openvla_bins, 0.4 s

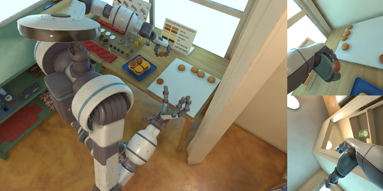R 148 -6 895, 11 -92 -37, 51 37 -78, 119, tips 21 -14 152, 30 130 154, 6 130 154. L 143 -324 1472, 5 54 84, -99 11 -1, 44, tips 22 -24 154, 34 -89 154, 9 -89 155. Base. Camera 1998, -5 -55 -83

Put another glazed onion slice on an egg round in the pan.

128 128 128 128 128 128 255 128 128 128 128 128 128 128 128 128 57 149 118 128 141 146 63 128 128 128 128 128 128 128 128 128 128 128 128
